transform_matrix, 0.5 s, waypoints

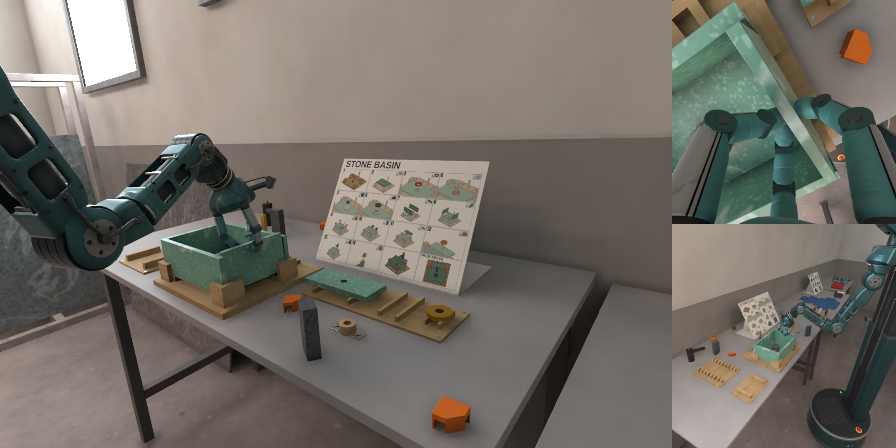R 534 -143 118, 6 -21 -98, -100 6 -8, 4, tips 0 -5 147, 17 10 152, -6 3 148. Base. Camera -259 -482 383, 95 17 -26, 15 -99 -7
matrix: -0.074 -0.995 0.063 0.534 -0.976 0.059 -0.212 -0.143 0.207 -0.077 -0.975 0.118; gripper: 0.004; thumb: 0.000 -0.005 0.147; index: 0.017 0.010 0.152; middle: -0.006 0.003 0.148
base: 0.000 0.000 0.000

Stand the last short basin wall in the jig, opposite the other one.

matrix: -0.073 -0.995 0.063 0.533 -0.976 0.058 -0.212 -0.146 0.207 -0.076 -0.975 0.110; gripper: 0.048; thumb: 0.000 0.025 0.121; index: -0.031 -0.018 0.098; middle: 0.032 -0.019 0.102
base: 0.000 0.000 -0.001
